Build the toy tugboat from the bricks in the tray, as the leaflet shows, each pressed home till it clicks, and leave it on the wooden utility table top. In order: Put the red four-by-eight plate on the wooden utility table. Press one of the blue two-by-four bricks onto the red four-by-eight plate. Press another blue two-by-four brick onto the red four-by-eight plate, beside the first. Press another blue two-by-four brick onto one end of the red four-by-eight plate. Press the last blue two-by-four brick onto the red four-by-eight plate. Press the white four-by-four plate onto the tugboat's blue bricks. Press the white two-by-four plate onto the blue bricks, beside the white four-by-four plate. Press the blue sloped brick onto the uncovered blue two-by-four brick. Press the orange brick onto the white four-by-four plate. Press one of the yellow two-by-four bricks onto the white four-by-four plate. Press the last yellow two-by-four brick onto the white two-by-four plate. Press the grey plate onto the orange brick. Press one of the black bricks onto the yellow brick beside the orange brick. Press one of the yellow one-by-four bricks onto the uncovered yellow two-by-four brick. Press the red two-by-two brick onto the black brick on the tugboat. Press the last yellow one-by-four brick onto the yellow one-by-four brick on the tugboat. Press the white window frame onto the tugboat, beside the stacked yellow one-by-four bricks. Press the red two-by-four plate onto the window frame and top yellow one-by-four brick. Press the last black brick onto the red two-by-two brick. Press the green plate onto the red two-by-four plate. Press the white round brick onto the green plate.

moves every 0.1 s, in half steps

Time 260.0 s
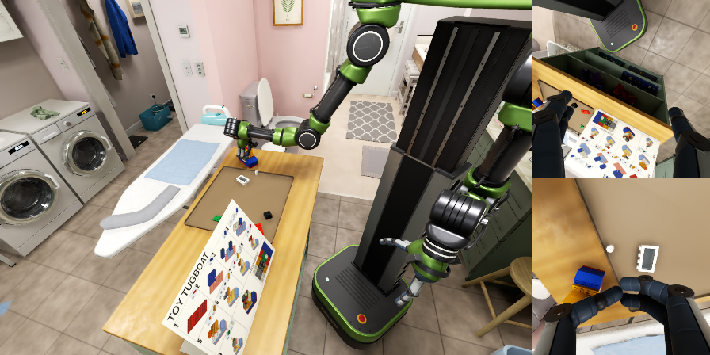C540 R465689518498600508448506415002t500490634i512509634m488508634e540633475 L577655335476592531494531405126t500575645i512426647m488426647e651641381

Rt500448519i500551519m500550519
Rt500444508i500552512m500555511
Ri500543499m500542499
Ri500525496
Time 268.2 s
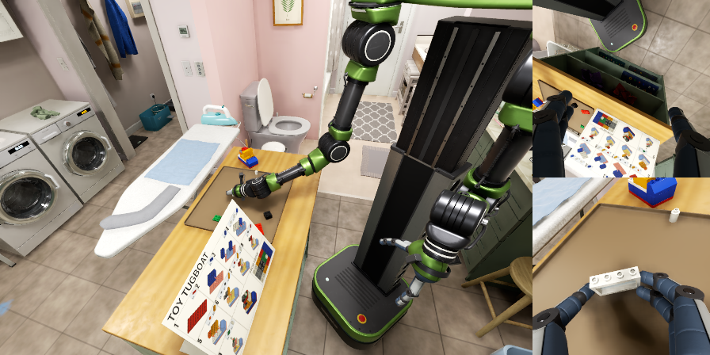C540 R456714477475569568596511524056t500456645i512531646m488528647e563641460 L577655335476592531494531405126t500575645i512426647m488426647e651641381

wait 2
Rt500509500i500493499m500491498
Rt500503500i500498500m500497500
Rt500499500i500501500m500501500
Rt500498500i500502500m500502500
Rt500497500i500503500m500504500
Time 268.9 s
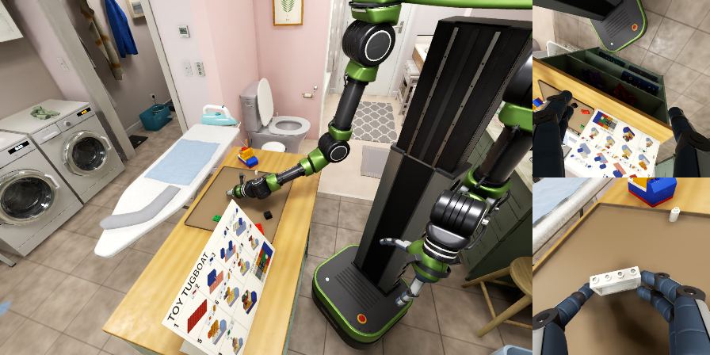C540 R456714477475569568596511524060t500454645i512533647m488529647e563641460 L577655335476592531494531405126t500575645i512426647m488426647e651641381

Rt500496500i500504500m500505500
Rt500490500i500514500m500518500
Rt500494500
Rt500498500m500515499
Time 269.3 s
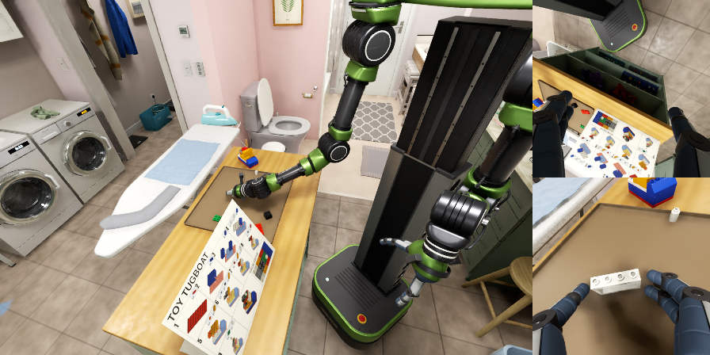C540 R456714477475569568596511524079t500447645i512545647m488541647e563641460 L577655335476592531494531405126t500575645i512426647m488426647e651641381

R503500500t500504500m500511499
Rm500509499
R503498500m500508499
hold
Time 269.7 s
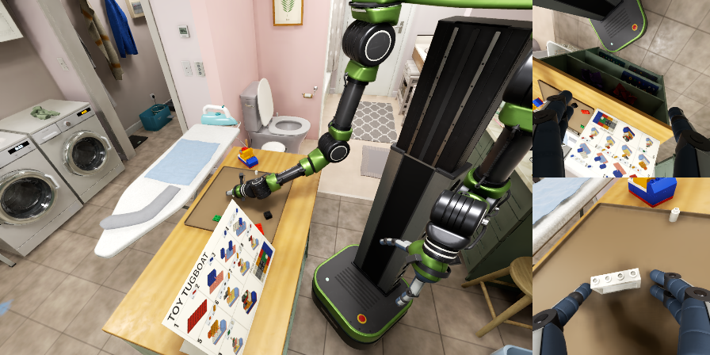C540 R456714477475569568596510524080t500451645i512547647m488548646e563641460 L577655335476592531494531405126t500575645i512426647m488426647e651641381

R502496501m500506500
R502492501
R502478501m500501500
R502460501m500496500
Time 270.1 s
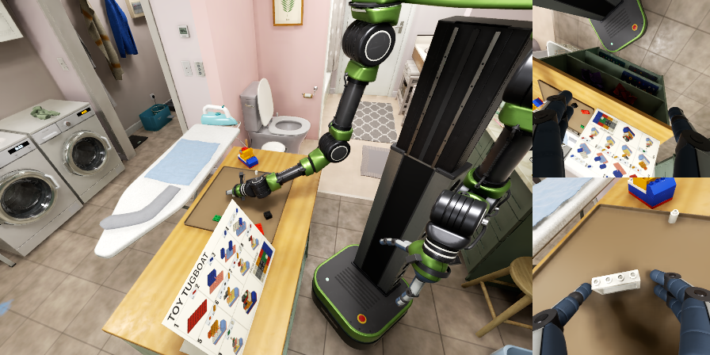C540 R456712477475569568596510524082t500451645i512547647m488552646e564641460 L577655335476592531494531405126t500575645i512426647m488426647e651641381

R502434501m500495500
R502418501
R502430501
hold
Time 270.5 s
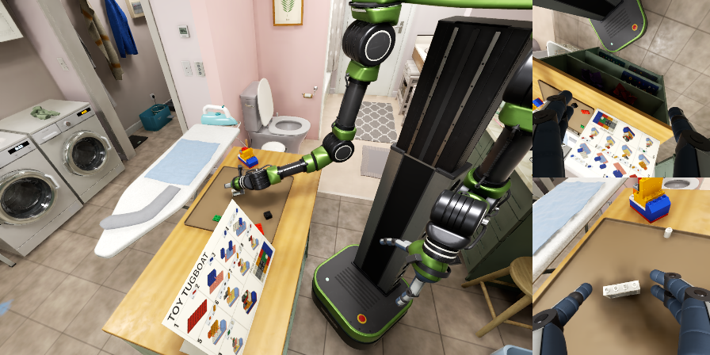C540 R456701477475569568596511524080t500451645i512547647m488548646e568642461 L578655335476592531494531405126t500575645i512426647m488426647e651641381

hold
hold
hold
hold
Rt500497501i500504501m500503501
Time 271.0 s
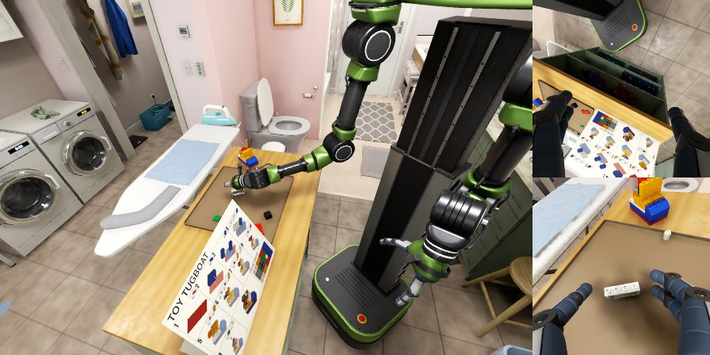C540 R456700477475569568596510524080t500451645i512547647m488548646e568642461 L577655335476592531494531405126t500575645i512426647m488426647e651641381

Rt500488502i500513502m500512502
Rt500481501i500517501m500519501
Rt500481500i500517500m500518500
Rt500486499i500516498m500514499
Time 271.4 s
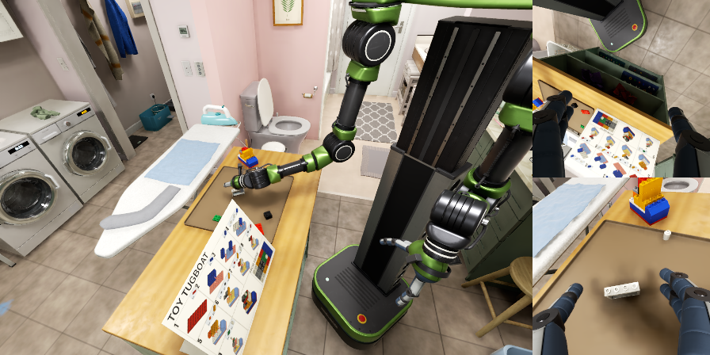C540 R456700477475569568596511524113t500434647i512563648m488565648e568642461 L578655335476592531494531405126t500575645i512426647m488426647e651641381

Rt500491499m500509499
hold
hold
R503498495486512502500t500504500i500496500m500496500
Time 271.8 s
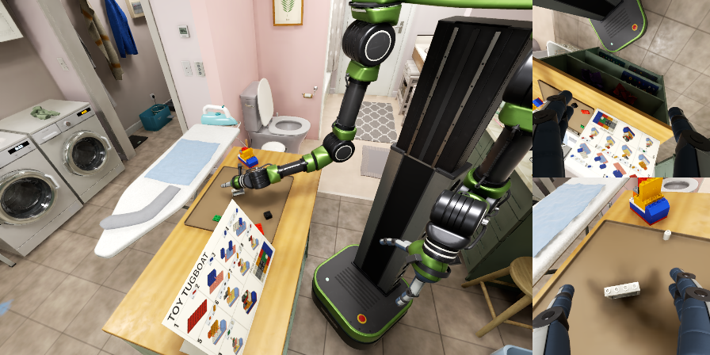C540 R456700477475569568596511524126t500425646i512574647m488574647e568642461 L577655335476592531494531405126t500575645i512426647m488426647e651641381

R506498492469524505500t500512500i500488500m500488500
R507496483447542509500
R507496476433552511500t500510499i500489499m500490499
R503498468425562513500t500510499i500489499m500490499
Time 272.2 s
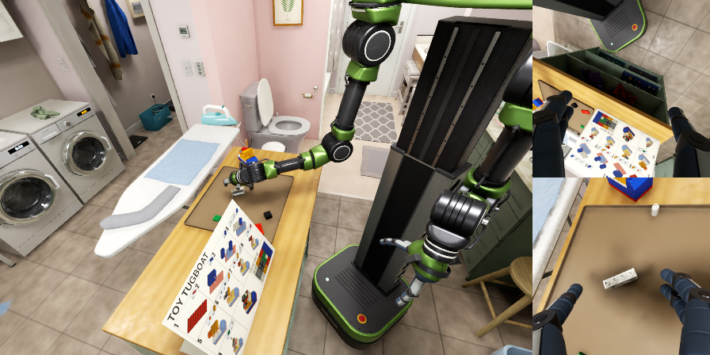C540 R457700474485585551598519498105t500438646i512560647m488560647e566641461 L577655335476592531494531405126t500575645i512426647m488426647e651641381

R499498463424566514500t500511500i500489500m500489500
R493498458424568514500t500512500i500488500m500488500
R490498456426570514500t500512500i500487497m500487498
R483500456429572513500t500511496i500488494m500488495
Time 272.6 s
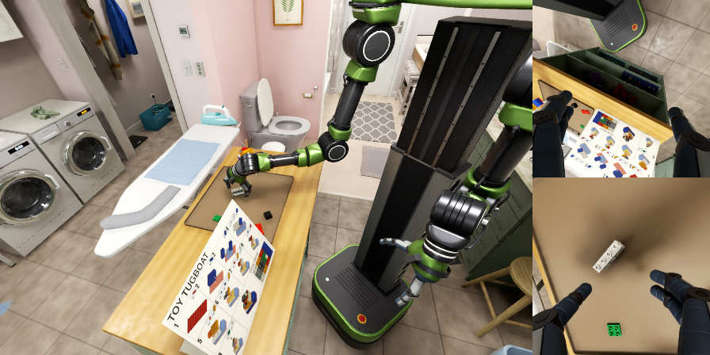C540 R456701466491598515587516454076t500452646i512545645m488546646e562641461 L577655335476592531494531405126t500575645i512426647m488426647e651641381

R477500457429574513500t500511491i500487488m500487489
R472500460432576513500t500513485i500488487m500487486
R468502465433576511500t500512487i500489490m500489489
R463502469436578511500t500511492i500490495m500490494
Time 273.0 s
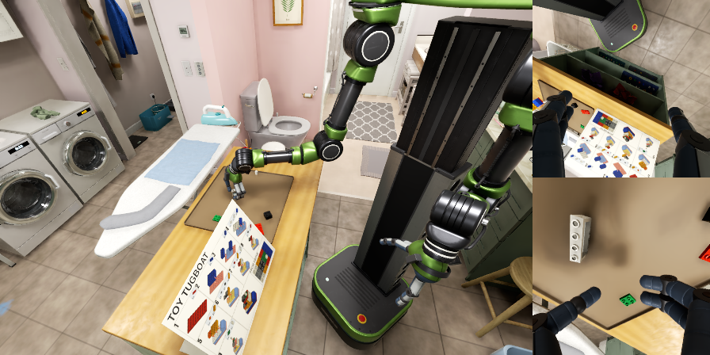C540 R451701459483597483559496420045t500467631i512530632m488530632e557640462 L577655335476592531494531405126t500575645i512426647m488426647e651641381

R460504477437580509500t500511497i500491498m500491498
R457502481439584506500t500510499i500487499m500487499
R455502490442584505500t500513500i500488500m500487500
R455502497443586504500t500505500i500498500m500498500
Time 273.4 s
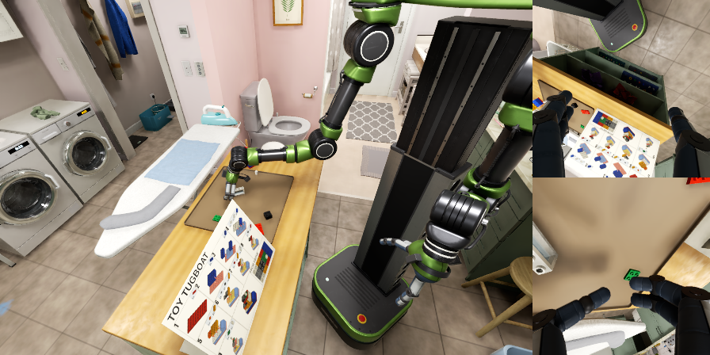C540 R443702455466586463519467407020t500480630i512517631m488517631e552638463 L577655335476592531494531405126t500575645i512426647m488426647e651641381

R457504506444588502500t500504498i500498499m500498499
R456504513447588499500t500503500i500496500m500496500
R459502520449590496500t500502499i500498499m500497499
R463502528451590492500t500504498i500497499m500496499
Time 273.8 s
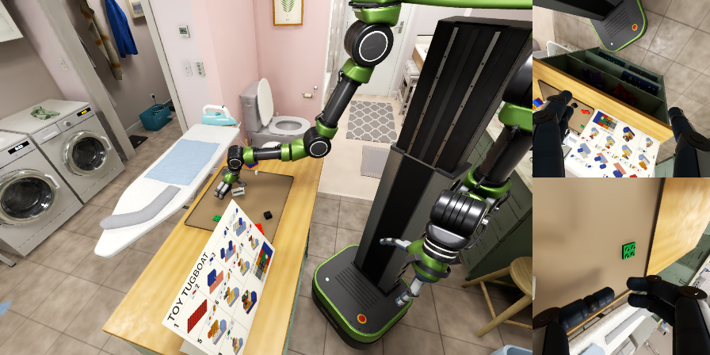C540 R435702457447575460475441423014t500483629i512515630m488515630e547637464 L577655335476592531494531405126t500575645i512426647m488426647e651641381

R468502534453590491500t500503500i500498500m500498500
R475502541455592488500t500501500i500499500m500499500
R480502545457592484500t500503499i500497499m500498499
R488502548458592480500t500500501i500499500m500499500
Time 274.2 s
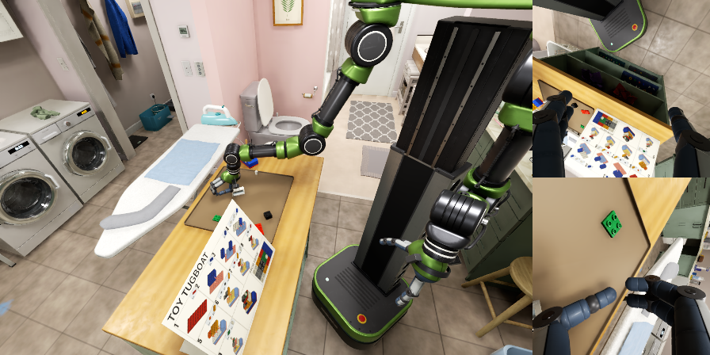C540 R431703464434570473440429463010t500486628i512513630m488513630e542635466 L577655335476592531494531405126t500575645i512426647m488426647e651641381

R495500548460592477500t500502499i500498499m500498499
R505500548463590473500t500499501i500500501m500500501
R512500545463590469500t500503499i500498500m500498500
R522500545464590464500t500500501i500500501m500500501
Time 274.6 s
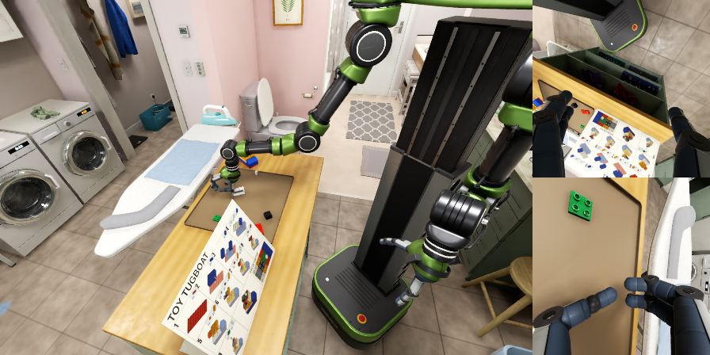C540 R431704472436576491423437513008t500487628i512512630m488512630e538633469 L577655335476592531494531405126t500575645i512426647m488426647e651641381

R530500541466588461500
R539498538467586457500
R548498532468584452500m500501500
R556498525468584448500
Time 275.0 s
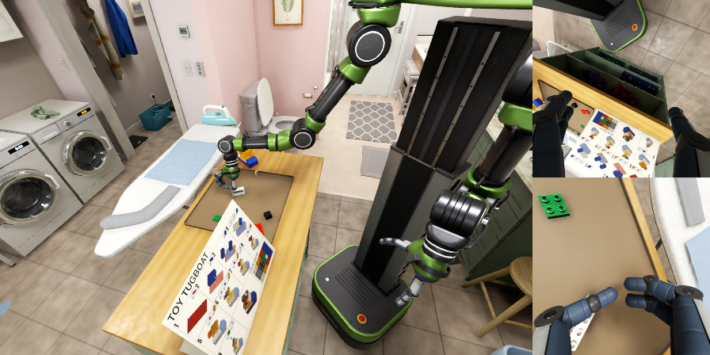C540 R437704478455589502429463560008t500487629i512512630m488512630e534630472 L577655335476592531494531405126t500575645i512426647m488426647e651641381

R562500520471582445500
R565500512473576441500
R566500508476568441500
R559500503478556448500
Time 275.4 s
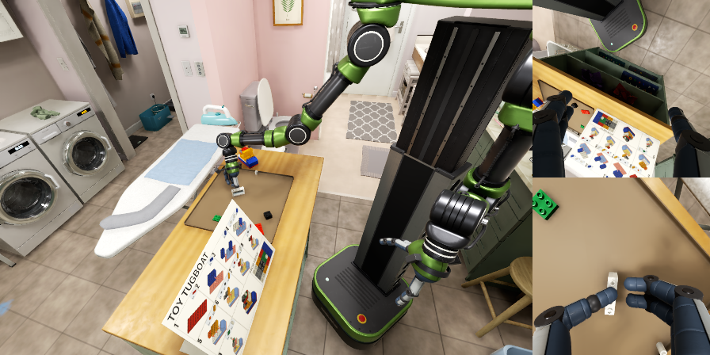C540 R448705480487599500454493589008t500487629i512512630m488512630e530628475 L577655335476592531494531405126t500575645i512426647m488426647e651641381

R549500500483544458500
R533510499490526473500
R518518498
R508518499
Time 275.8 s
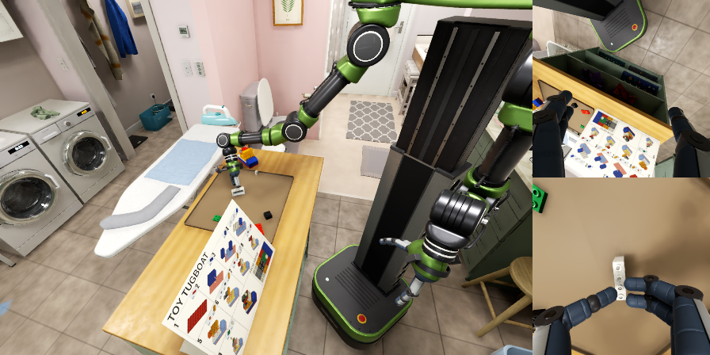C540 R453707480502600495468505595009t500487629i512512630m488512630e526625478 L577655335476592531494531405126t500575645i512426647m488426647e651641381

hold
hold
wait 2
R503506500500502500500
R501514498
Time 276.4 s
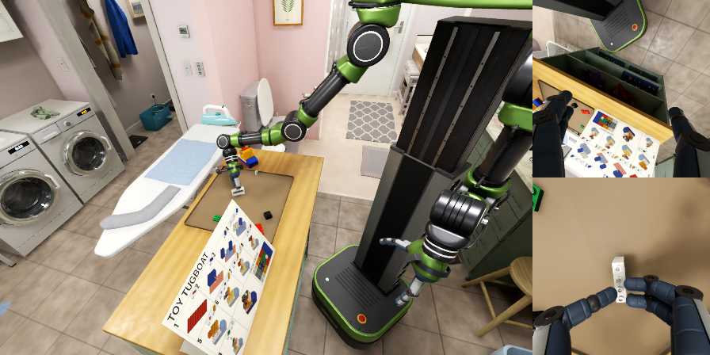C540 R453708480502600495468505595009t500487629i512512630m488512630e526625478 L577655335476592531494531405126t500575645i512426647m488426647e651641381

R501518498
R501514498
hold
hold
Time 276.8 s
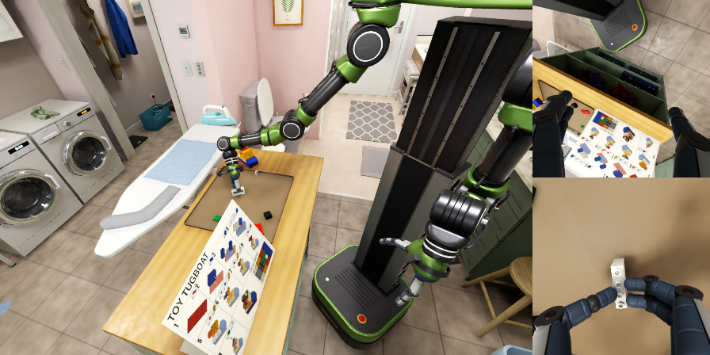C540 R453711480502600495469505595009t500487629i512512630m488512630e524623479 L577655335476592531494531405126t500575645i512426647m488426647e651641381

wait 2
Rt500505500i500495500m500495500
hold
Ri500495500
Rt500505500i500495500m500495500
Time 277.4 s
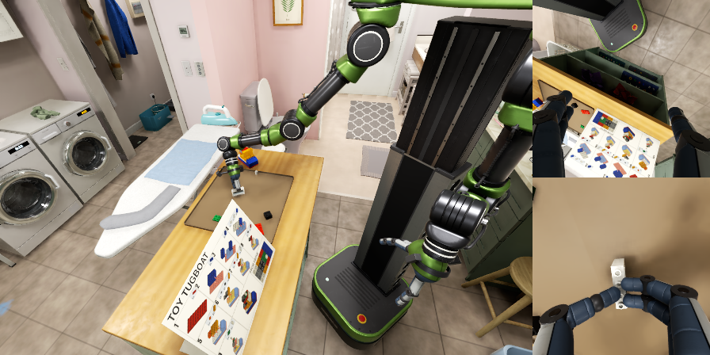C540 R453711480502600495469505595000t500491629i512508631m488508630e524623479 L577655335476592531494531405126t500575645i512426647m488426647e651641381

Rt500501499i500499499m500499499
Rt500505497i500497498m500497498
R501492498t500508494i500494496m500495496
R500478500t500509493i500493495m500494496
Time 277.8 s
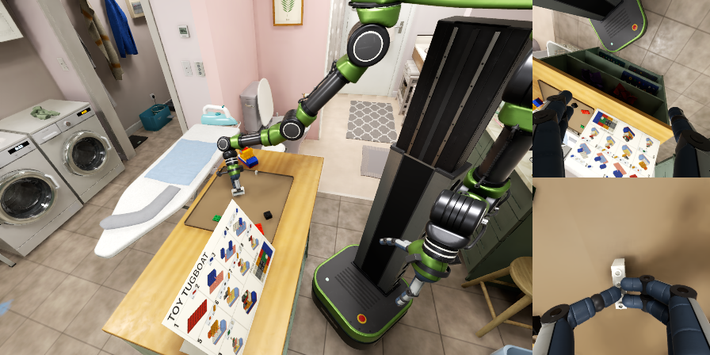C540 R453711480502600495469505595000t500491629i512508631m488508630e524623478 L577655335476592531494531405126t500575645i512426647m488426647e651641381

R503466500t500507495i500494496m500495497
R504460501i500494497
R506466499
R503476500
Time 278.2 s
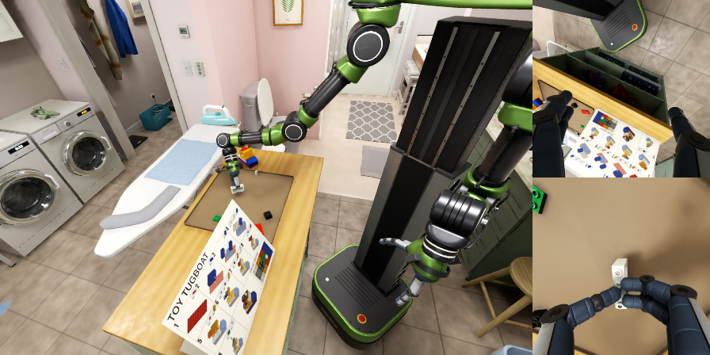C540 R453705480502600495469505595000t500491629i512508631m488507630e527625478 L577655335476592531494531405126t500575645i512426647m488426647e651641381

hold
hold
hold
R504488508501484506500
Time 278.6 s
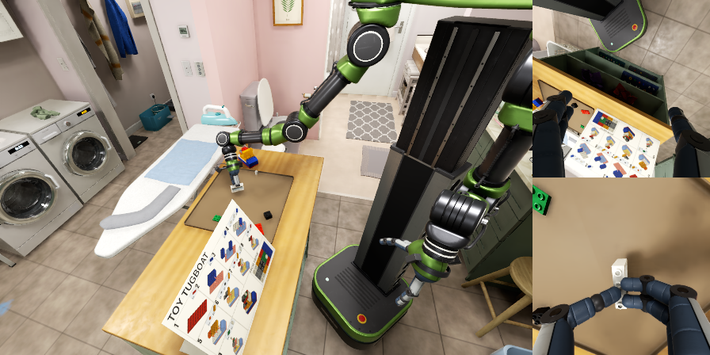C540 R453704480502600495469505595000t500491629i512508631m488507630e527626478 L577655335476592531494531405126t500575645i512426647m488426647e651641381

R508478516502464514500
R512468528507444527500
R515464538514434542500
R517464542523430551500
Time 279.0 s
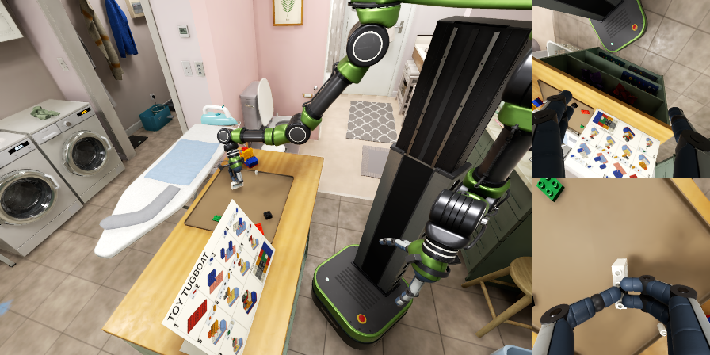C540 R454701484490599498446497584000t500491629i512508631m488507630e532629477 L577655335476592531494531405126t500575645i512426647m488426647e651641381

R519466546529428555500t500508495m500495498
R518468547538426547500t500509494i500493496
R517472552544424534500t500510493i500492495m500494497
R515476555547420516500m500493497
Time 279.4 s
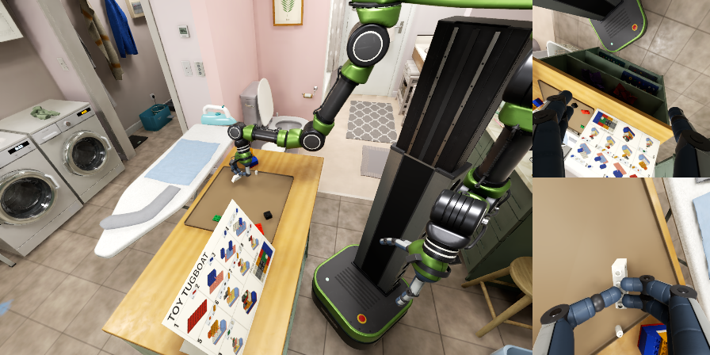C540 R456695492463593506423466553000t500491629i512508631m488507630e546636474 L578655335476592531494531405126t500575645i512426647m488426647e651641381

R514480556550418502500
R513480558551418490500
R514484559553418481500
R516484560549420473500
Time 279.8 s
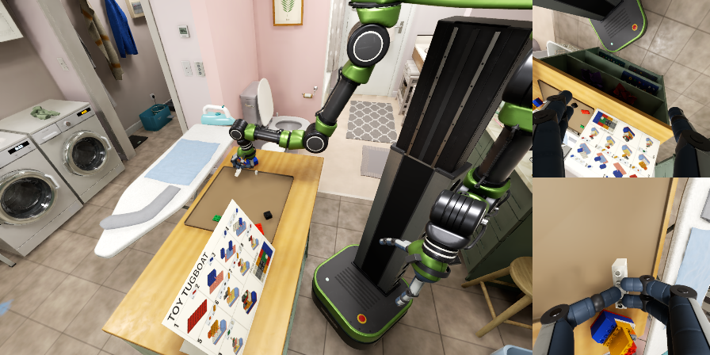C540 R457693501460591513409459503000t500491629i512508630m488507630e547637472 L577655335476592531494531405126t500575645i512426647m488426647e651641381

R514486559543420467500
R513488558535420458500
R511492557526420450500
R508496555516422443500
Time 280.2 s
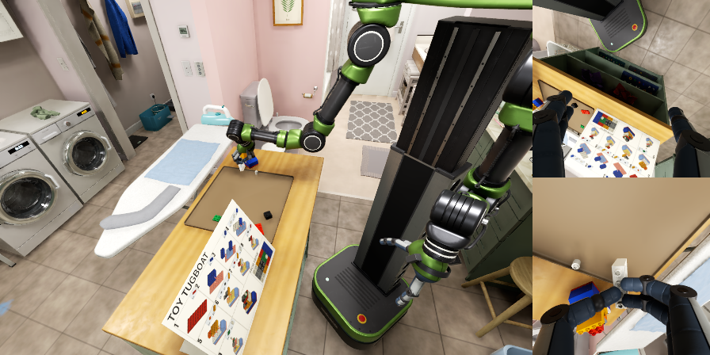C540 R459691511472594517413482454000t500491629i512508630m488507630e543635473 L577655335476592531494531405126t500575645i512426647m488426647e651641381

R509500553507424439500
R508498555502422442500
R511496557497418449500
R514492559498412462500
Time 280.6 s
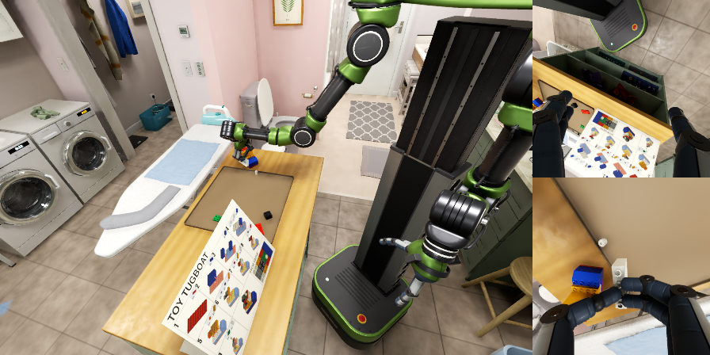C540 R461691520497599512439508421000t500491629i512508630m488507630e535631476 L577655335476592531494531405126t500575645i512426647m488426647e651641381

R516488560499408474500
R518484562502404487500t500509494i500493496m500495497
R518482562503402495500t500508495i500494497m500496498
R519482563503400500500t500509494i500493496m500495498
